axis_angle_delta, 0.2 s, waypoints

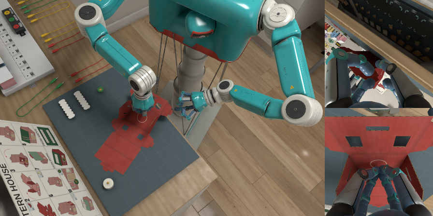R 453 -13 78, 2 0 -100, 72 69 2, 0, tips 0 -6 124, 8 0 124, 0 7 124, -8 0 124. L 352 88 34, 56 -68 -47, -28 38 -88, 6, tips 0 0 123, 19 0 91, 0 -19 91, -19 0 91. Base. Camera 848 268 1017, -42 -21 -88, -51 86 4

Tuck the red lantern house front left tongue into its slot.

right position: 0.1 -0.1 -1.8; rotation: -0.06 -1.00 0.00 0.4; thumb: 0.0 0.6 -0.4; index: -0.8 0.0 -0.4; middle: 0.0 -0.7 -0.4; ring: 0.8 0.0 -0.4
left position: 0.1 -2.1 -0.2; rotation: -0.26 -0.20 0.94 15.9; thumb: 0.0 0.0 0.0; index: 0.0 0.0 0.0; middle: 0.0 0.1 0.0; ring: 0.0 0.0 0.1
base: 0.0 0.0 0.0
